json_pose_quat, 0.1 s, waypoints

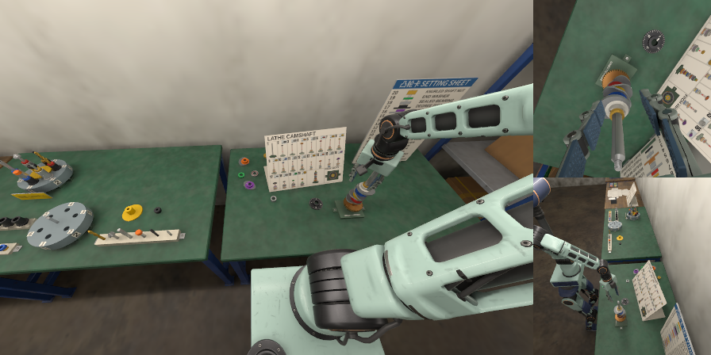R 377 -247 280, 15 -15 -98, 68 73 0, 56. Base. Camera -5 131 805, 62 -4 -78, -6 -100 0
{"arm": {"position": [0.377, -0.247, 0.280], "rotation": [0.099, 0.364, 0.925, -0.040], "gripper": 0.056}, "base": [0.000, 0.000, 0.000]}

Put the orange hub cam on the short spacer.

{"arm": {"position": [0.377, -0.197, 0.272], "rotation": [0.099, 0.363, 0.926, -0.039]}}
